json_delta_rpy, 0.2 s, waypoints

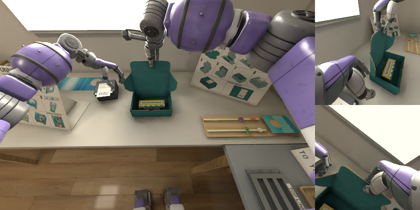R 596 -6 1049, 1 0 -100, 100 0 1, 0, tips 15 40 124, 21 53 125, 4 52 125, -12 51 121. L 573 175 959, -40 -23 -89, -71 69 14, 47, tips 15 -16 124, 21 -80 126, 4 -77 125, -12 -78 122. Base. Camera 149 -5 1330, 59 -4 -80, -7 -100 0

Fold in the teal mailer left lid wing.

{"right": {"position": {"x": -0.4, "y": 0.3, "z": -5.7}, "rotation": {"roll": -0.1, "pitch": 0.3, "yaw": -0.1}, "thumb": {"thumb_x": 2.9, "thumb_y": 25.3, "thumb_z": -11.4}, "index": {"index_x": -1.2, "index_y": -12.2, "index_z": -5.5}, "middle": {"middle_x": 0.9, "middle_y": -6.3, "middle_z": -3.4}, "ring": {"ring_x": 0.7, "ring_y": -4.5, "ring_z": -1.6}}, "left": {"position": {"x": 20.1, "y": 0.7, "z": 2.0}, "rotation": {"roll": 0.4, "pitch": -0.1, "yaw": 0.2}, "grip": 0.48, "thumb": {"thumb_x": 0.0, "thumb_y": -0.9, "thumb_z": 0.0}, "index": {"index_x": 0.0, "index_y": 2.6, "index_z": -0.1}, "middle": {"middle_x": 0.0, "middle_y": 0.2, "middle_z": 0.0}, "ring": {"ring_x": 0.0, "ring_y": 0.1, "ring_z": 0.0}}, "base": {"forward": 0.0, "left": -0.2, "turn_left": 0.0}}
